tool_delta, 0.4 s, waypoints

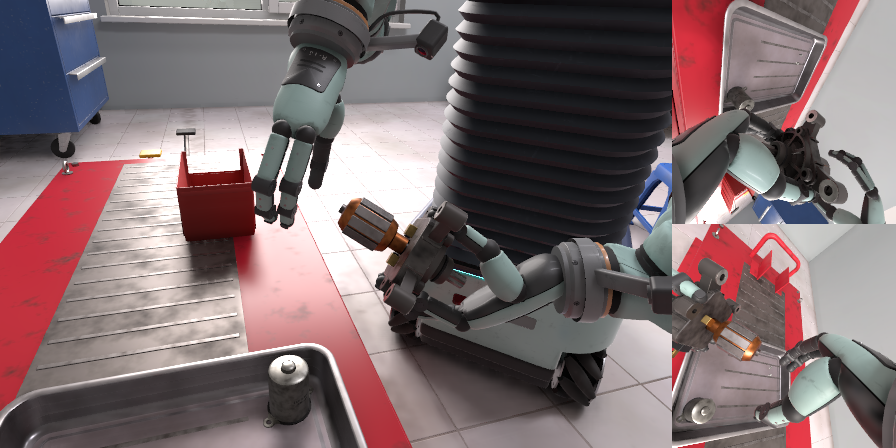R -26 144 328, -12 98 13, -35 8 -93, 55, tips 13 6 105, 17 73 105, 3 75 105. L 70 180 294, -86 -45 25, 46 -89 -3, 61, tips 12 -3 105, 17 -75 108, 3 -77 105. Camera 633, 2 46 89, 100 -3 0

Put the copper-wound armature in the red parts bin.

R546508440501500500503t500498500i500501500m500500501 L500500500501500501486t502460493i499515500m501513499
